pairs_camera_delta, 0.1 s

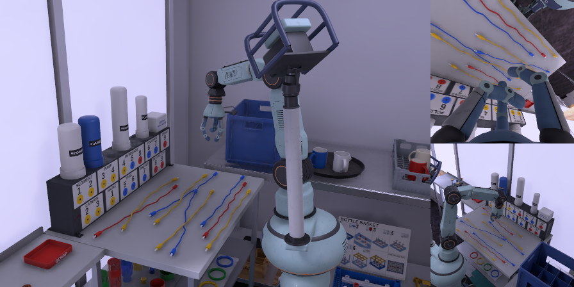R -10 -25 1884, -6 98 16, -27 14 -95, 29, tips 0 29 102, 17 10 147, -17 10 147. Base. Camera 889, 2 -94 -33

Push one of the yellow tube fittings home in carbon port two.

position x=-46 y=+40 z=-24 rotation rx=-2.4 ry=-1.3 rz=+0.5 grip=-1 thumb thumb_x=+0 thumb_y=+0 thumb_z=+0 index index_x=+0 index_y=+0 index_z=+0 middle middle_x=+0 middle_y=+0 middle_z=+0 | base forward=+0 left=+0 turn_left=+0.0
